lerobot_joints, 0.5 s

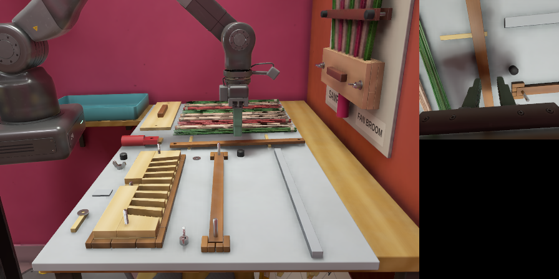R joints 7 55 78 -1 47 4, 596 -140 67, -2 -1 -100, -19 -98 2, 28. Torso joints 508. Base. Camera 406 -969 349, 13 93 -34, 99 -15 -4
{"j1.pos": 7.5, "j2.pos": 55.2, "j3.pos": 78.5, "j4.pos": -1.2, "j5.pos": 47.2, "j6.pos": 4.4, "grip.pos": 25, "t1.pos": 508.0, "forward.pos": 0.0, "left.pos": 0.0, "turn_left.pos": 0.0}

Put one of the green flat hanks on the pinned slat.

{"j1.pos": -4.6, "j2.pos": 57.7, "j3.pos": 72.6, "j4.pos": -2.2, "j5.pos": 50.3, "j6.pos": -29.8, "grip.pos": 25, "t1.pos": 508.0, "forward.pos": 0.0, "left.pos": -0.1, "turn_left.pos": 0.0}
